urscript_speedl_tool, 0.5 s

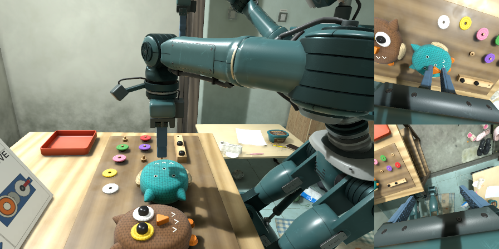R -16 31 966, 0 100 0, -2 0 100, 110. L -44 255 485, 1 100 0, -12 0 99, 19. Base. Camera 364, 2 37 93, 100 -5 0

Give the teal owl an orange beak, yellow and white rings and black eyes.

speedl(in_tool([0.000, 0.000, 0.000, 0.00, 0.00, 0.00]), a=5) # right
rq_move(0) # right
speedl(in_tool([-0.012, 0.004, 0.047, 0.00, 0.00, 0.00]), a=5) # left
rq_move(255) # left
set_base([0.000, 0.000, 0.000])
